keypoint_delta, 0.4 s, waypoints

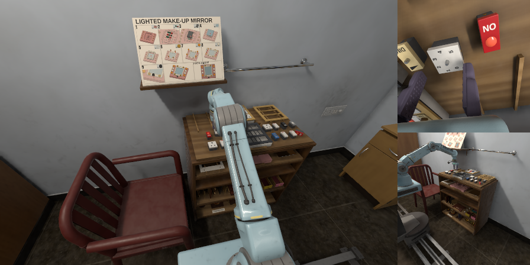R 95 573 744, 0 100 0, -99 0 -12, 53. Base. Head -11 40. Camera 1436, 0 64 77, 100 0 0

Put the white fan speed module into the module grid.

R502530502500500500500500500 B500500500 E499500
